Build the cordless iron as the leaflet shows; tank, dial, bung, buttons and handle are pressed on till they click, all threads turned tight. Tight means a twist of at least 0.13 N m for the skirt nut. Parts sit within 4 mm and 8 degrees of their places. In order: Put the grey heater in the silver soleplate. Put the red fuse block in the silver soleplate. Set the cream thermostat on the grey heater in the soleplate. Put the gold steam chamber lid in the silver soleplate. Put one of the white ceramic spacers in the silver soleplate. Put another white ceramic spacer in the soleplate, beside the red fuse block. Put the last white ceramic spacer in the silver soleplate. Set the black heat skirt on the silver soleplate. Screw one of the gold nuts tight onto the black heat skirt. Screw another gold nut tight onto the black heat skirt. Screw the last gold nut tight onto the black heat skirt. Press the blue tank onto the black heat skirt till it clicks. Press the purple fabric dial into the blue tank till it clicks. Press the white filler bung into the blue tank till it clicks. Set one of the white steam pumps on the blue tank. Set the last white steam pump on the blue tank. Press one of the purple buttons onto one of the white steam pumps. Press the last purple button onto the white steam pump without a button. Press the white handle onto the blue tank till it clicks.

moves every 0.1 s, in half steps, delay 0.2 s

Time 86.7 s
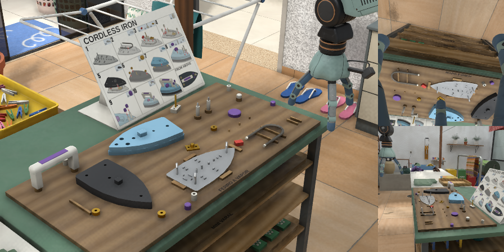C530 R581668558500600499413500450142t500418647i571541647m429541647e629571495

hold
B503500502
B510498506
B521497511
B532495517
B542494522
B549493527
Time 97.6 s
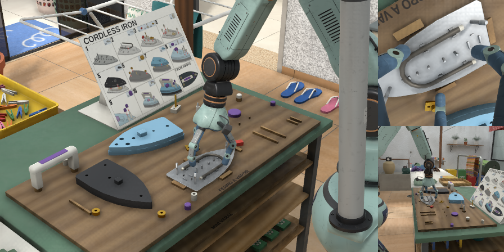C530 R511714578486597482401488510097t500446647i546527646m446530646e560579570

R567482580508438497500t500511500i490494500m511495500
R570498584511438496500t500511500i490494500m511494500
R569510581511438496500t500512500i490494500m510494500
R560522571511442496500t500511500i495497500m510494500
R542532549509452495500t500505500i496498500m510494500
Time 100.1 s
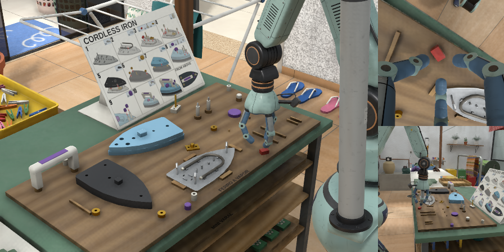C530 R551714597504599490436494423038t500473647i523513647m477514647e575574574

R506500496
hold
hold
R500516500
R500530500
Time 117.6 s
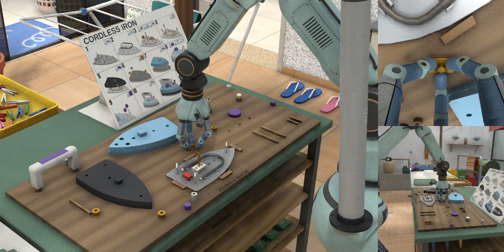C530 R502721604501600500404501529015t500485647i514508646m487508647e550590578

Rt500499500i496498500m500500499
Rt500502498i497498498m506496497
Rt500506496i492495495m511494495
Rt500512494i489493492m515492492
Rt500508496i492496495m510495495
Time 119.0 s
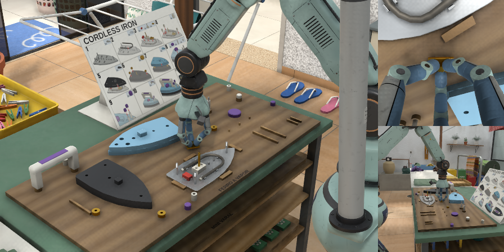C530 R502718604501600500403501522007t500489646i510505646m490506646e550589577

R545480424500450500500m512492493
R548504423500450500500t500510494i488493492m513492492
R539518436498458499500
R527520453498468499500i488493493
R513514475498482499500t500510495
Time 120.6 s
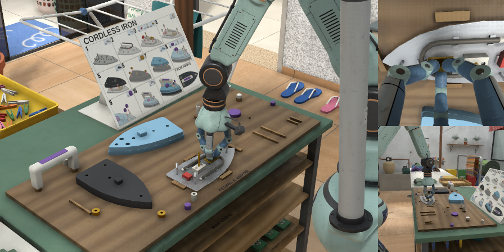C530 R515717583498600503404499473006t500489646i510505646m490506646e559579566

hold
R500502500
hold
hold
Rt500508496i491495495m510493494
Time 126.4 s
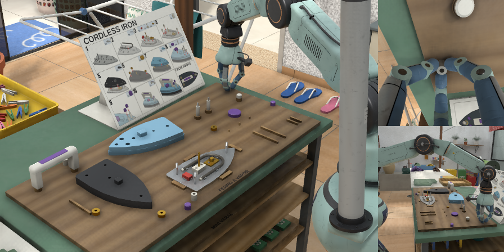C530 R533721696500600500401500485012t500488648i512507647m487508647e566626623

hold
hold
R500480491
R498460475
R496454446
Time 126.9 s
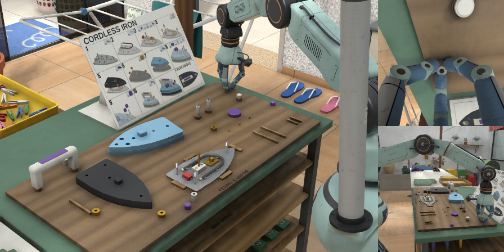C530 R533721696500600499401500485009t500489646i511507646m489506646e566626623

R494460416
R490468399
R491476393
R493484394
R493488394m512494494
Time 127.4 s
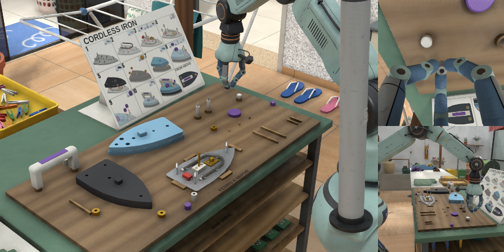C530 R531710674500600500401500485009t500489646i511506646m489506646e566602608

R492490391
R492490391
R492492391
R492496391
R491498393
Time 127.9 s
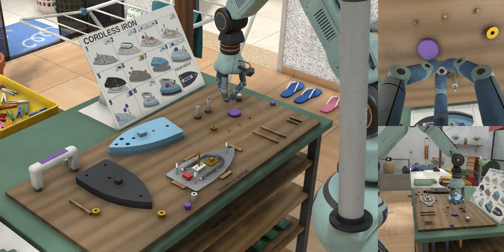C530 R530707647500600500401500485009t500489646i511506646m489506646e567589595

R491498393
R492498391
R492500391
R491502393
R491502397
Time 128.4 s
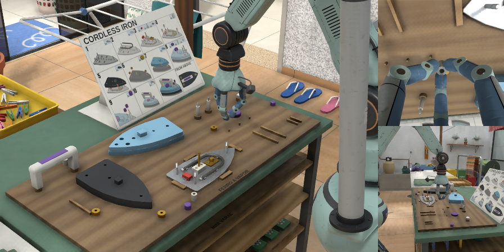C530 R528707618501600500401501485009t500489646i511506646m489506646e568579579

R494504416
R496504439m513495493
R497502468
R498500490
hold
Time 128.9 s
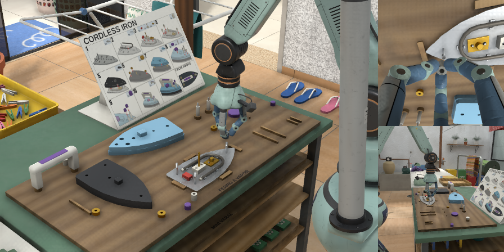C530 R526707596501600500401501485009t500489646i512506646m489507646e569574569

hold
R502506501496500500500
R504514502492500499500
R502516501
R500518500
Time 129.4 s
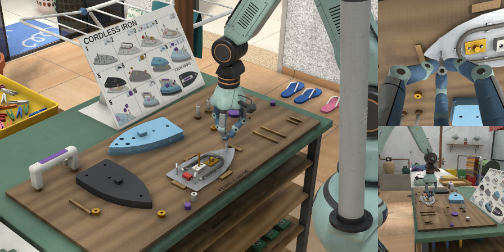C530 R526708595501600498401500485009t500489646i512506646m489507646e569575569

R500522500
R500530500
R500532500i485493491m511494494
R500530500
R500522500
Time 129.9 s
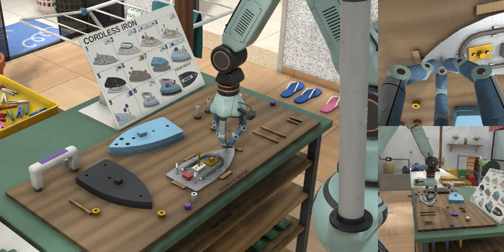C530 R526715595501600496401501485009t500489646i512506646m489507646e565578572

R500516500
hold
hold
Rt500507496i489494494m509495495
Rt500502499i496498498m503498499
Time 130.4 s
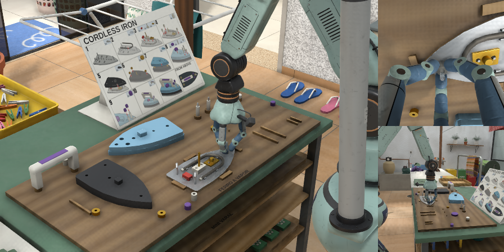C530 R526719595501600496401501485009t500489646i512507646m489507646e562580575

Rt500499500i501500500m499501500
Rt500497500i503502500m497502500
Rt500495500i504502500m496503500
Rt500493500i505503500m495503500
Ri503502500m497502500
Rt500497500i501501500
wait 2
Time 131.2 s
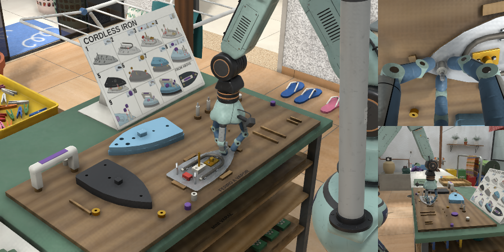C530 R526719595501600496401501485023t500480646i517510646m483510646e561580575

R500496500
R499478497500504500500
R496460489500508500500
R485452465502510501500
R471452437503514499500
R462462419501516498500
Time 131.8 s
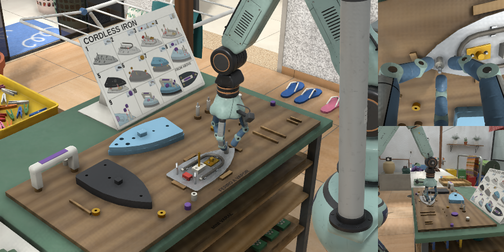C530 R526713593501600496401501489023t500480646i517510646m483510646e564578572

R458474411500516500500
R459486410500514500500
R458494407500514500500
R456502406499514502500
R456508406499516502500
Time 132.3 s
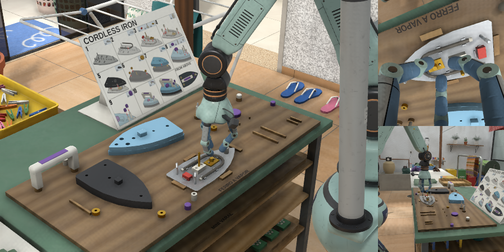C530 R514705569502600499400502504023t500480646i517510646m483510646e566574559

R457516409500516500500
R461526415500514500500
R473534438499512502500
R482534461499510502500
R492522483
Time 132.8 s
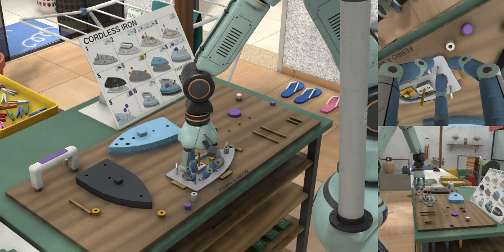C530 R505710547501600500401501517023t500480646i517510646m483510646e558577552

hold
hold
hold
R500516500
R500532500
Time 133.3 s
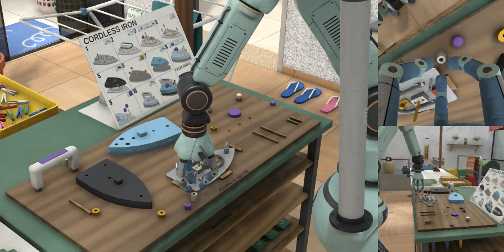C530 R503713544501600500402501520023t500480646i517510646m483510646e553580550

R500536500
R500530500
R500518500
hold
hold
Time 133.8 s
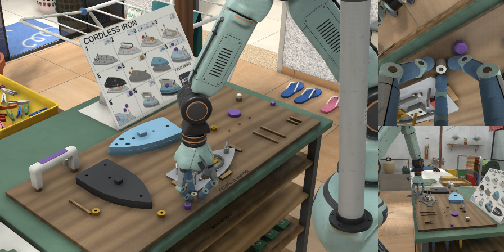C530 R503721544501600500402501520023t500480646i517510646m483510646e548583550

Rt500505500i496498500m503498500
hold
Ri496498500
Rt500505500i496497500m503498500
Ri496497500m503498500
Rt500505500i496497500
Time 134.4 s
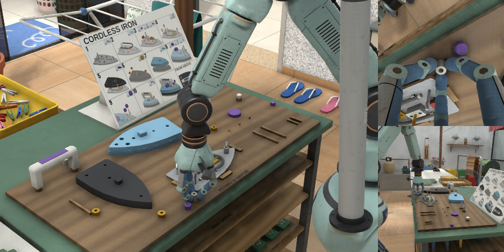C530 R503721544501600500402501520015t500485646i513508647m486508646e548584550

Rt500501499i498499499m500499500
Rt500505497i493496496m505496497
Rt500509495i488493493m511493494
Rt500511494i487491491m514493492
Ri488492492
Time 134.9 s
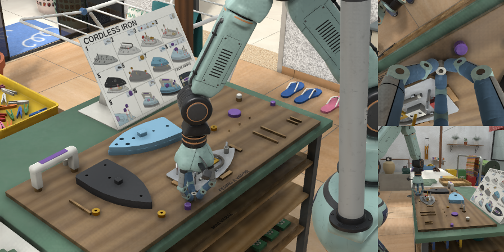C530 R503721544501600500402501520011t500488646i511507647m487507646e548584550

hold
Rm512493493
hold
hold
R500484500500508500500
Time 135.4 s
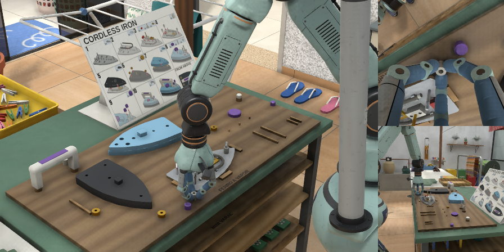C530 R503721544501600500402501520009t500488646i510507646m488507646e548584550

R501464503500516500500
R501444512500522500500
R501434522500526500500
R503446543498528499500
R504468559498528499500
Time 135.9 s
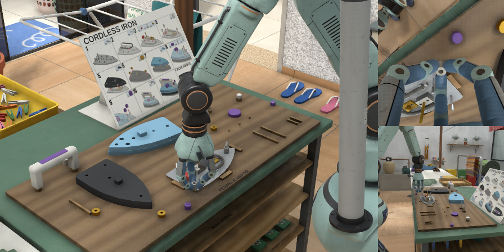C530 R503710547500600500406500535009t500488646i510507646m488507646e556578551

R502494555500524500500
R501510538503518499500
R501512518503510499500
R499504506500504500500
Rt500510495i489491493
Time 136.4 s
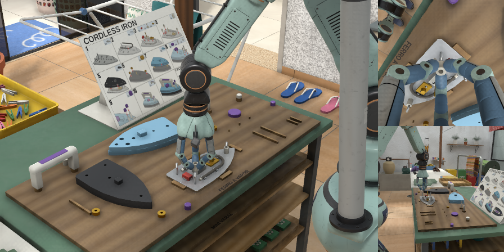C530 R504707558501600500414501552009t500488646i510507646m488507646e559577555

hold
R500502500
R501506498502500501500
R501510498
R501514498
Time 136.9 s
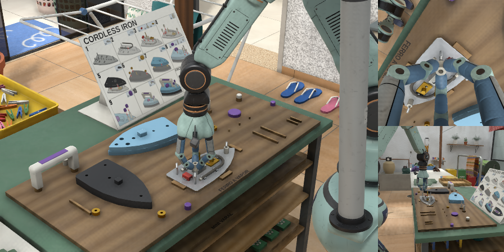C530 R504708558500600500415501552009t500488646i511506646m488507646e558577556

R500516500501500498500
R500522500
R500530500
R500534500
R500530500
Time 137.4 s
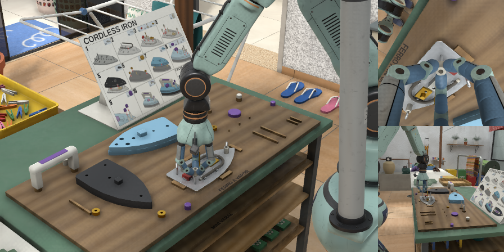C530 R504713558501600500415501552009t500488646i511506646m488507646e555579556

R500522500
R500514500
R500508500
hold
hold
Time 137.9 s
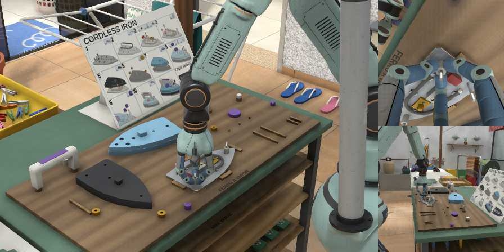C530 R504719558501600500415501553009t500488646i511506646m488507646e550583556

Rt500505498i494496497m506496497
Rt500499500i499500500m501500500
Rt500498500i502501500m498501500
Rt500496500i504502500m496502500
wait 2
Rt500498500i502501500m499500500
Rt500498500
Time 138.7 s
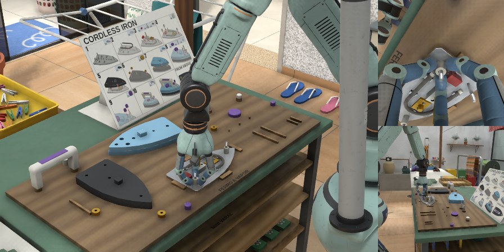C530 R504719558501600500415501552019t500483646i515509646m484509646e550583556

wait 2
R500486500
R500464500
R500436500
R500412500
R500396500
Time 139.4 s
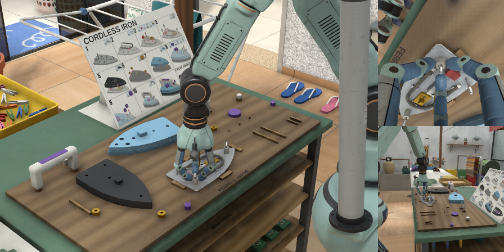C530 R504714558501600500415501552020t500482646i516509646m484509646e553581556

R500394500
R500406500
R500426500
R500452500
R500480500
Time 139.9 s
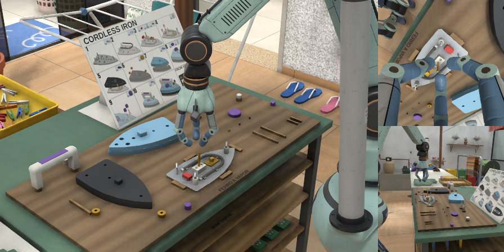C530 R504686558501600500415500552020t500482646i516509646m484509646e573570554

hold
hold
hold
R500500500
B500503500
B500509500
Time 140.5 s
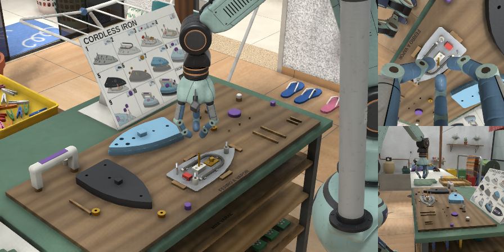C530 R504683558501600500415501552020t500482646i516509646m484509646e574569553

B500515499
B500521499
B499526499
B499530499
B500533499
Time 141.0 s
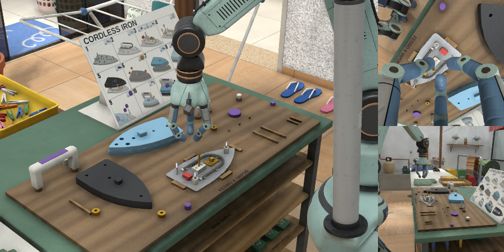C530 R500683553501600500415501553020t500482646i516509646m484509646e570569549

B500535498
B500535498
B500534499
B500533499
B500530499
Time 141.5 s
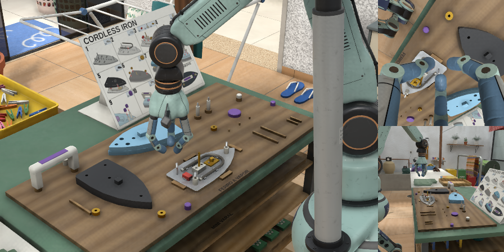C530 R488683539501600500415501553020t500482646i516509646m484509646e559569536

B500526499
B500522499
B500516499
B500510499
hold
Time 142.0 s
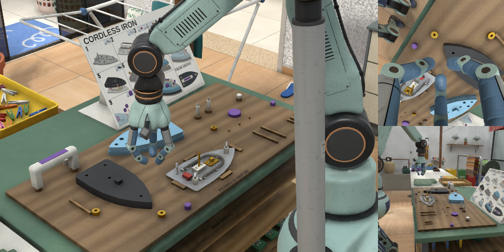C530 R478683528501600500415501553020t500482646i516509646m484509646e549569524

hold
hold
hold
hold
R483492514500496500500t500499500i501501500m499501500
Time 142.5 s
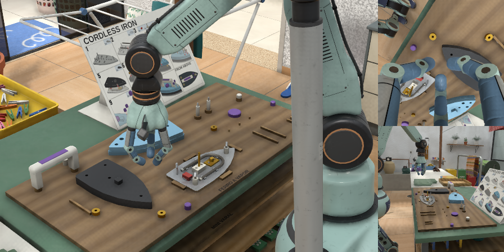C530 R477683528501600500415501553020t500482646i516509646m484509646e547569522

R464486532500490500500
R441488553500486500500
R427496566500484500500
R420504572500484500500
R417508573500484500500
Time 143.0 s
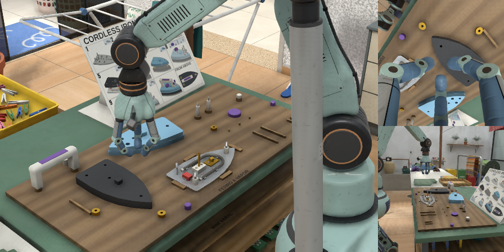C530 R468681536501600500411501546022t500481646i516510646m483510646e542572524

R417514573502482501500
R417520573501482503500
R417524573501484503500
R421528570501484503500
R423536569502482501500
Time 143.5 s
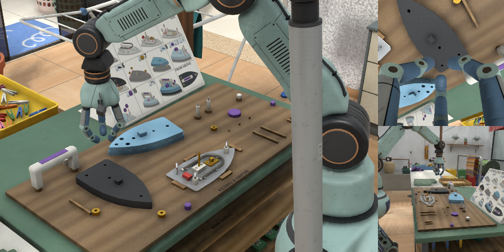C530 R446685555501600499405502532023t500481646i517510646m483510646e523584533

R423544569502482501500
R425554565501482503500
R429562560501482503500
R436572555501484503500
R444578547501484503500
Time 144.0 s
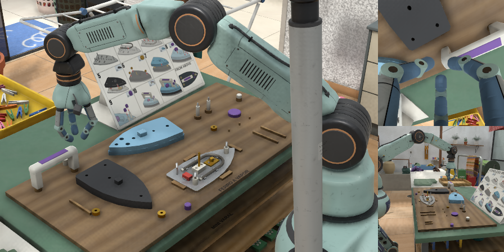C530 R425696573501600499401502516023t500481646i517510646m483510646e505608543

R461570533501486503500
R475572522502488501500i501500501m500500501
R484570506t500495504i499496500m503498499
Rt500495504i495493498m508495496
Rt500495505i489490494m514492493
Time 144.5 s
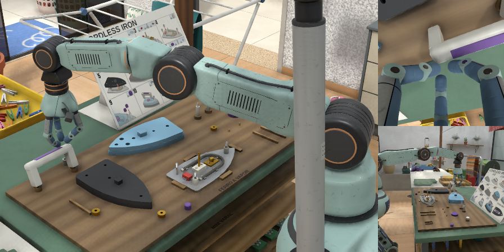C530 R415709584500600500400500503012t500495638i514511645m483510646e494643549

R498496499501500503500t500495502i504501501m497502501
hold
Rt500494503
hold
Ri501501501
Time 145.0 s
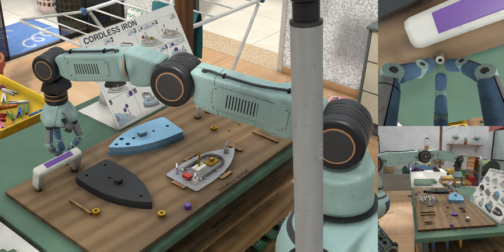C530 R414714583500600500400500503018t500482646i514508645m485508645e493644549

R500506500
R502520501
R504532502
R502534501
R500526500
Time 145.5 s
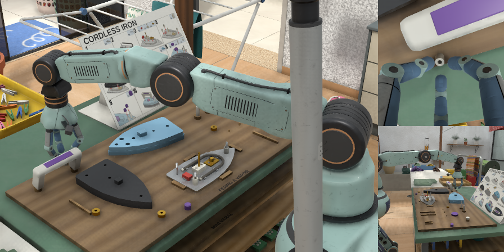C530 R414718583500600500400500503023t500481647i517510646m483510646e493644549

hold
R500502500
Rt500506500i496497500m503498501
hold
Rt500506500i496497500m504498500
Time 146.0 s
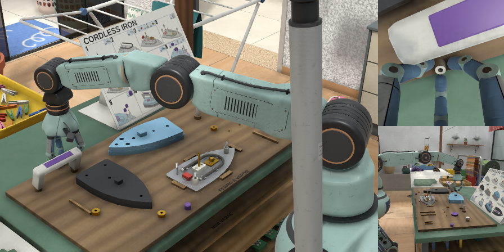C530 R414721583500600500400500503023t500481647i517510647m483510646e493646549

Rt500506500i495498500m505497500
Rt500506500i495498500m505497500
Rt500501500i499500500m503499500
Rt500505497i494496496m506497496
Rt500509495i489493493m511494493
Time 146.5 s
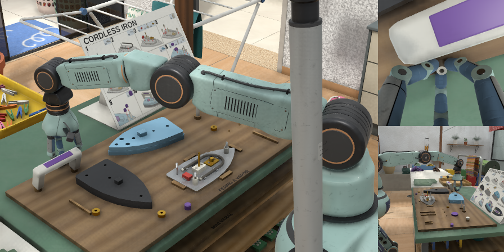C530 R414721583500600500400500503011t500488648i512508648m487507648e493646549

Rt500512493i485491491m514492491
Rm513492492
hold
Rt500510495
Rm512493493
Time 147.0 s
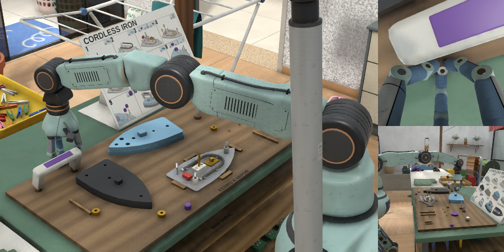C530 R414721583500600500400500503009t500490646i512507647m489507646e493646549

R500496500
R500474500500498500500
R503448499
R515422496500496500500
R531406494
R555406490500496500500
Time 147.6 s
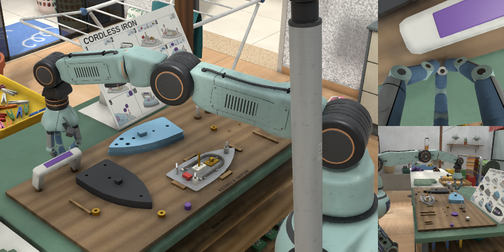C530 R415716583500600500400500502009t500490646i512507647m489507646e494642549

R576420486499494497500
R591436482499494497500
R599450480498494499500
R605462481i485490491m512494493
R607474480499496497500
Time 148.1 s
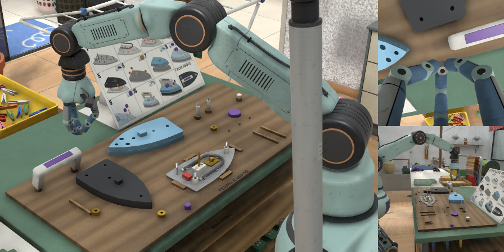C530 R430694580500600500400500497009t500490646i512507647m489507646e507607546

R610484479499494497500
R613492478499494497500
R610500479499496497500
R610508479499496497500
R607520480499494497500
